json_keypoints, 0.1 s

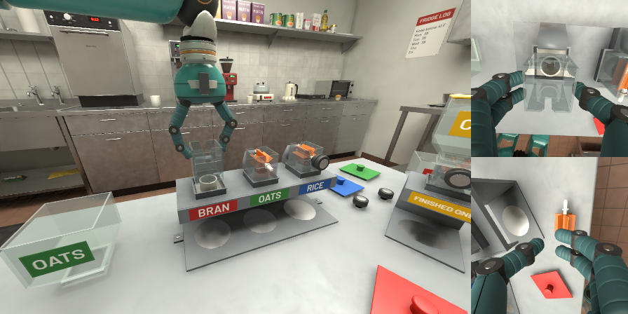R 372 -532 138, 33 12 -94, -89 -30 -35, 12, tips 0 -15 145, 12 14 146, -12 15 147. L 523 61 228, 0 0 -100, 34 -94 0, 53, tips 0 35 145, 12 -35 146, -12 -35 146. Base. Head 0 23. Camera 201 0 342, 92 0 -39, 0 -100 0
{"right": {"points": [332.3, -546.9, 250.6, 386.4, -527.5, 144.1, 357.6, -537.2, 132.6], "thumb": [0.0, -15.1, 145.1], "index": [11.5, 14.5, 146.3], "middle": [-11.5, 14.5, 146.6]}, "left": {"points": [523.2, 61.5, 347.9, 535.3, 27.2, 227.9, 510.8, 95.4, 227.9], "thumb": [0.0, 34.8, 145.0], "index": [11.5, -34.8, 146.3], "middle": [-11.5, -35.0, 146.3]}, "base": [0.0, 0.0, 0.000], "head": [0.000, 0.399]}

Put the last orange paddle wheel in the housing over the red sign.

{"right": {"points": [326.2, -534.0, 214.0, 374.3, -519.2, 103.9, 344.5, -528.2, 94.4], "thumb": [0.0, -16.1, 145.6], "index": [11.5, 14.6, 146.2], "middle": [-11.5, 14.3, 147.1]}, "left": {"points": [523.2, 61.4, 348.0, 532.8, 34.2, 228.1, 513.3, 88.3, 228.0], "thumb": [0.0, 18.1, 141.2], "index": [11.5, -20.3, 143.5], "middle": [-11.5, -21.5, 143.6]}}
